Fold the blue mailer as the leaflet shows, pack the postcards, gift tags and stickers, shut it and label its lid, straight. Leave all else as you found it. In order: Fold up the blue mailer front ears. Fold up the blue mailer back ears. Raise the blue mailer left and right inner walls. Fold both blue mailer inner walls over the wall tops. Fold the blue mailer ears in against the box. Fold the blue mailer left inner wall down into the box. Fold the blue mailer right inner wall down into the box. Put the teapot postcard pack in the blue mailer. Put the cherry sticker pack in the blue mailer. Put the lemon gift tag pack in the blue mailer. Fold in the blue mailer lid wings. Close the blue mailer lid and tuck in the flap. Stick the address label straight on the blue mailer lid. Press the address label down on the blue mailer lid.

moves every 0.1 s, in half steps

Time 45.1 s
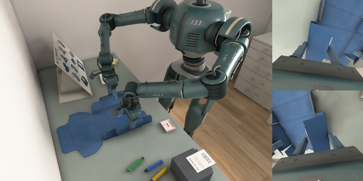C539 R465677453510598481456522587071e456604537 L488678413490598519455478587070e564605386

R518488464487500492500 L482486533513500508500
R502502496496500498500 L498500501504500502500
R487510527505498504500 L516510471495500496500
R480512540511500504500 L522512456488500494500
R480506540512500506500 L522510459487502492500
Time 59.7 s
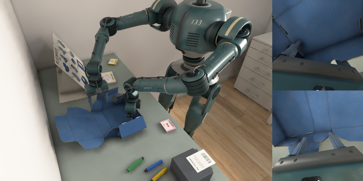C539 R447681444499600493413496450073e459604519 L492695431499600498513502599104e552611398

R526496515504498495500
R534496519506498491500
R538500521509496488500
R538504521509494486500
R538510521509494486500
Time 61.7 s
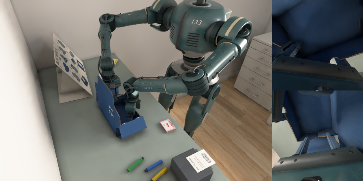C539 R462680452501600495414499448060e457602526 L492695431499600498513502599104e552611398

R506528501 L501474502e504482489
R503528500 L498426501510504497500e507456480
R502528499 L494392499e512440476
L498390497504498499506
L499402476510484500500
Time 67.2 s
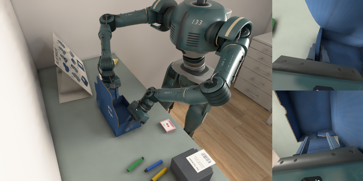C539 R462680451501600494414498449058e457602525 L483689407437569464450500587015e567613386

hold
hold
L500538493502500499490
hold
hold
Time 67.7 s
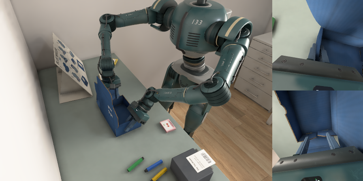C539 R462680451501600494414498449058e457602525 L483689407438570464449500586012e567613386

L499536496498502501495
hold
hold
L499536496500500500504
hold
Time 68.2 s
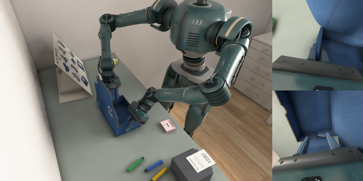C539 R462680451501600494414498449058e457602525 L483689407438570464450500586012e567613386

hold
hold
L496524495498504501490
L494512495
L492502493
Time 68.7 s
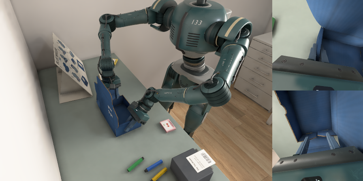C539 R462680451501600494414498449058e457602526 L483689407438570464450500587010e567613386

L491494494498504501495
L492492496497504502495
L492494496498502504495e502496499
Le500496500
hold
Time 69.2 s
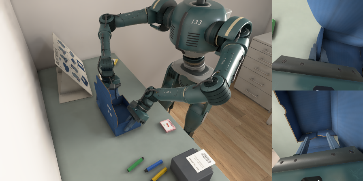C539 R462680452501600495414498449057e457602526 L483688407439571465451501587009e567611386

L495500496
hold
hold
hold
L495512496
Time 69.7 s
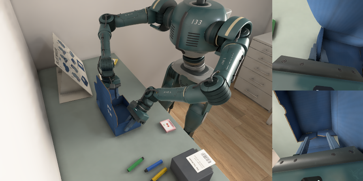C539 R462680452501600494414498449057e457602526 L483688407439571465451501587009e567611386

L496522498
L496528498
L496532498
L496534498
hold
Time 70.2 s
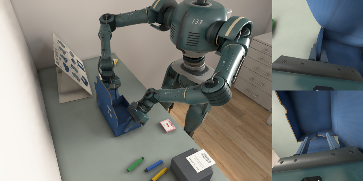C539 R462680451501600494414498449057e457602525 L483689406438570465451500587009e567613386

hold
L497534500
L497536500
L497538500
L497540500
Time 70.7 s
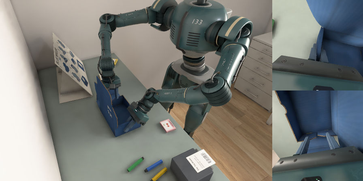C539 R462680451501600494414498449057e457602525 L483689406437570465451500587009e567613386

hold
hold
hold
L494530499500502500500
L493518498500502500510
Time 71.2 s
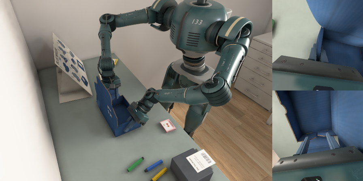C539 R462680451501600494414498449057e457602525 L483689406438570465451500587009e567613386

L493508498502502499505e497496500
R502528506503498498510 L493498498503502498500e494486499
R501528504503498498503 L493500498504502492500
R498528504 L496506495508500484500
L499510496509500481500
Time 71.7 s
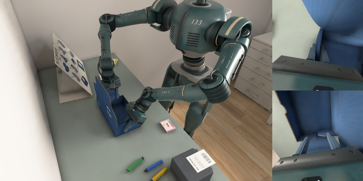C539 R462680451501600494414498448060e457602525 L482689406443577470453499588014e566609386

R498530504502500496500 L499510496507500482500
hold
hold
hold
L499506498502498499486
hold
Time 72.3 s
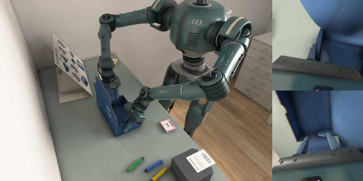C539 R462680451502600494414498449060e457602526 L482689406448581472453500588014e564607387

L499506496499500498500
hold
hold
hold
hold
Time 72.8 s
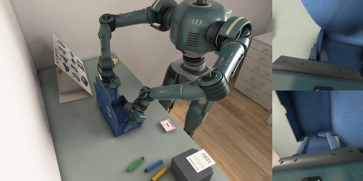C539 R462680451502600494414498449060e457602526 L482689406448581472452500588009e564607387

hold
hold
hold
hold
hold
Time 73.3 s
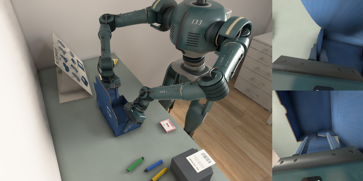C539 R462680451501600494414498449060e457602526 L482689406448581471452501588008e564607387

hold
L497506500496500508500
L497508500492500516500
L499514498491502522500
L500520500490502520500
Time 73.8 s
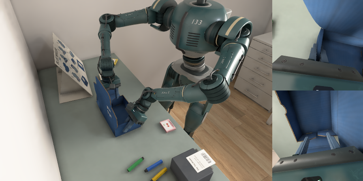C539 R462680451501600494414498449060e457602525 L482689406441574467452500588009e566611386

L500530500494502512500
L501538502e498520507
L501540502e498520507
hold
hold
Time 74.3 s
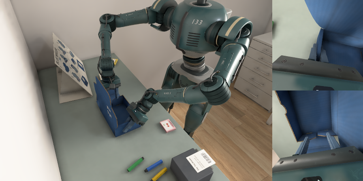C539 R462680451501600494414498449059e457602525 L481689406437570465452500588009e566612386

L501526502
L501514502500502500511
L501506502504502495500
L504498502508502487521
L505488504516500471500
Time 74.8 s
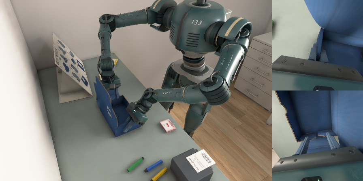C539 R462680451502600494414498448059e457602526 L482689406439572466452501588009e566611386

L509480506525500457500
L513478508530502450500e475434506
L512486506529502451500
L510494507524502458500
L509498506521500465500
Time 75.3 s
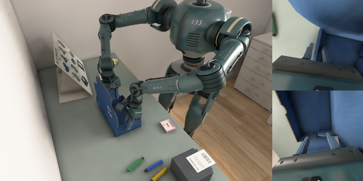C539 R462680451502600494414498448058e457602525 L485685408476596486452501588030e560599389

L505500504513500478500
L501502502
L500504500500500497500
hold
hold
R499528506503500498506
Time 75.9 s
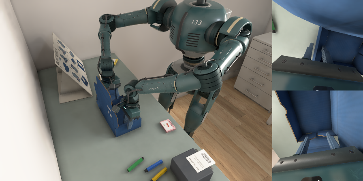C539 R462680451502600494414498448058e457602525 L486684409486599492452500588030e558600390

R500528507
hold
hold
hold
hold
R500530503503500498500 L490506493489500518497
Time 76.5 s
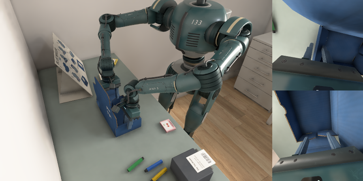C539 R462680451501600494414498448062e457602526 L486684409484598491452500588030e558600390

R500530500502500499500 L484510489479500538500
L482512489474500549493
R500530500 L482516489474500549485
L486516488474502542500e514534495
R500530503 L489518486473500535500e510540500
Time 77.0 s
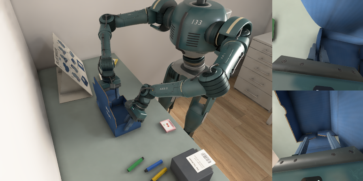C539 R462680451500600493414497449062e457602525 L483687407446578469453502588013e563603386

L494518485477500522500e505536504
L499518486483500510500e501524504
L502516486488500504500e498512504
L502518486
L502522486
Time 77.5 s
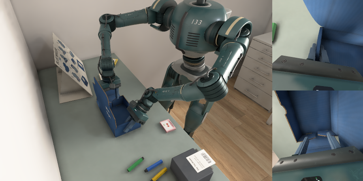C539 R462680451501600493414497449062e457602525 L482689406439569462453507588013e563609387

L502530486496498495500
L502536486
L500540487
hold
hold
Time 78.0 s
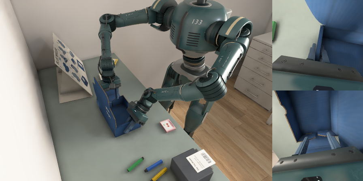C539 R462680451501600493414497449062e457602525 L483690406441571461452508588014e563609388

hold
L499536488
L499540488
hold
L498536487496500505500
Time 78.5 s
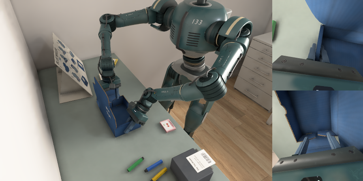C539 R462680451501600493414497449062e457602525 L483691406442572462452508588014e563609388

L495522486499502508500
L492506489503502510500
L488496491504502512500
L486492495504502512500e508498494
L489494498e505498496
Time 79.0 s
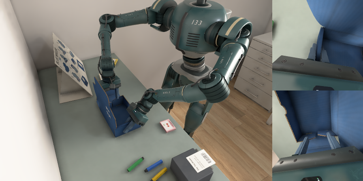C539 R462680451501600493414497449062e457602525 L482689406438571466452501588012e565609387

L493496500501502504500e502498499
L496500498501500502503e506504498
Le504506499
hold
L497504500
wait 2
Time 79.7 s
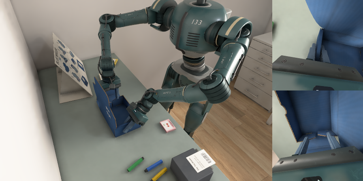C539 R462680451501600493414497449062e457602525 L482688406437570466453500588015e566609386

hold
hold
L496508498
hold
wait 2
L496508498500500500492
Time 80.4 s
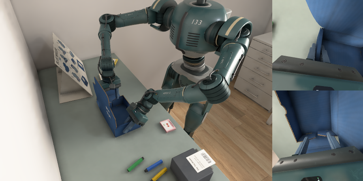C539 R462680451501600493414497449062e457602525 L481689406437570466453500588015e565610386

R501522504503500498518 L496514498
R506482511505506496500 L497520500
R513442518504514495540 L497526500
R509422516500530493532 L500526497
R503438515500546487500e494466529 L500526497500500500497
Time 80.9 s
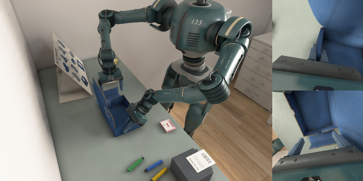C539 R465668454504600494407502464100e456597530 L481690406437570466453500588009e565611387

R497464512501558484500e497480530 Le495510506
R493478510498562484500
R491488512498562484500
R490492510498564484500
R488494507498564484500
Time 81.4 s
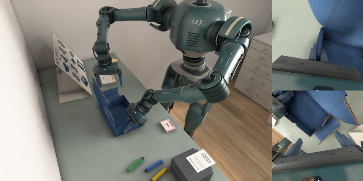C539 R463662458514598486404517522110e455596538 L481690406437570466453500588009e565610387

R488496507498564484500e501498534
R488498507498562484500e501496532
R488500507498562484500
R486506508499564486500
R486514505499560486500
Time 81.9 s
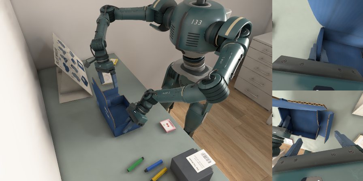C539 R460662460516595474437530571110e456596547 L481690406437570466453500588009e565610387

R484542499498548487500
R484572492498534491500
R487596485501518494500e501536477
R492600479e501538464
R502572469e502532459
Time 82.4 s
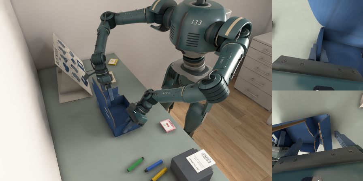C539 R457681458516594470456534583110e456605545 L481690406437570466453500588009e565610387

R513538460e502520459
R516502461494500499500e501506477
R515478467488500494490e499498496
R513468470482500489500
R508468477476500488479
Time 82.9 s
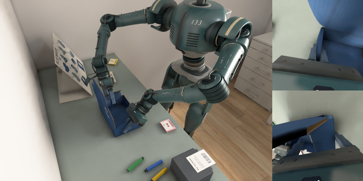C539 R461680449521590461458544579096e457607540 L481690405437570466453500588009e565610387

R505474484475500486500
R505480486473500483494
R507482485471500484500
R505486486472500486487
R500494493482500489500
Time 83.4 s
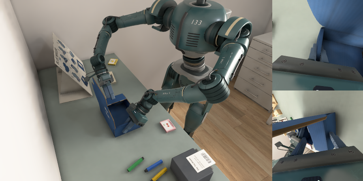C539 R462675446531574441465567565075e458612549 L481690405437570466453500588009e565610387

R496504501492500496481
R497508502500500500500
R497510502505498504484
R498516501515498507500
R500516497523500511495
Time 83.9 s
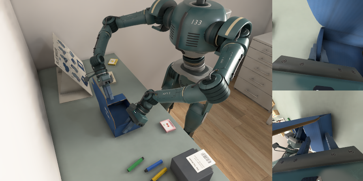C539 R461677448529579445463562569049e458612549 L481690405437570467453499588009e565610386

R500518497531500515500
R501518494537498520500e489464438
R501520494541498522500
R498518494539500523500
R496522495530504530500
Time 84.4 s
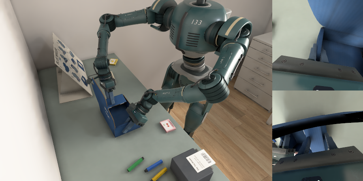C539 R462681447511596475454527585048e456604533 L481690405437570466452500588009e565610387

R492522496517506540494
R489522498507506547500
R487520500501506549486
R487520500495504551500
R485518496488502551490e507510475
